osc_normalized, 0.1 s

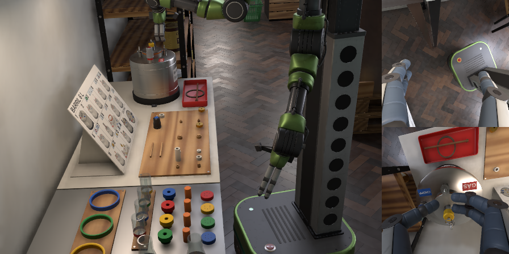R 468 -472 272, -1 -5 -100, 27 96 -5, 20, tips 0 -19 130, 12 18 130, -12 18 131. L 240 339 12, 21 -27 -94, -52 -84 12, 126, tips 0 75 145, 12 -74 147, -12 -74 147. Base. Camera 670 1498 868, -14 -87 -47, -98 19 -6

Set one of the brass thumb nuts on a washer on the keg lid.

[0.000, 0.000, 0.000, 0.000, 0.000, 0.000, 0.69, 0.000, 0.000, 0.000, 0.000, 0.000, 0.000, 0.000, 0.000, 0.000, 0.000, 0.000, 0.000, 0.000, 0.000, 0.000, -1.00, 0.000, 0.000, 0.000, 0.000, 0.000, 0.000, 0.000, 0.000, 0.000, 0.000, 0.000, 0.000]
